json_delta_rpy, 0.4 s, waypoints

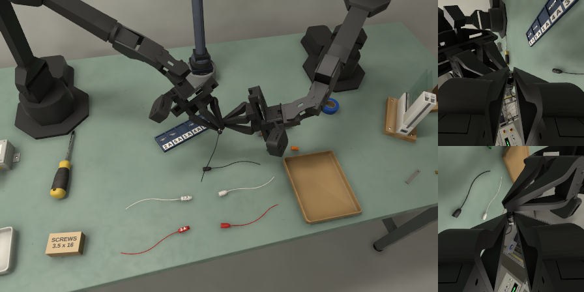R 341 -29 159, 62 54 -58, 32 49 81, 10. L 331 -8 157, -25 -88 -39, 19 35 -92, 6. Camera 755 -154 719, -54 17 -83, 24 97 4

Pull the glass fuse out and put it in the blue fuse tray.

{"right": {"position": {"x": -0.8, "y": 0.8, "z": 0.2}, "rotation": {"roll": 0.0, "pitch": 0.0, "yaw": 0.1}, "grip": 0.00}, "left": {"position": {"x": -1.2, "y": 1.0, "z": 0.1}, "rotation": {"roll": 0.1, "pitch": 0.0, "yaw": 0.1}, "grip": 0.00}}
